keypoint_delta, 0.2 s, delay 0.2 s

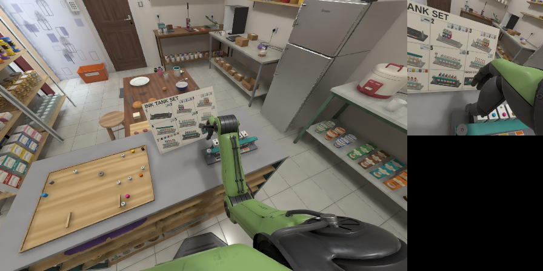R 23 507 464, -25 96 9, 7 -7 99, 41, tips 15 19 125, 24 75 125, 6 75 125, -10 40 66. Base. Camera 683, 0 75 66, 100 0 0

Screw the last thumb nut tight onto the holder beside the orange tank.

R500500500500500495501499504t500500500i500500500m500500500r500500499 B500500546
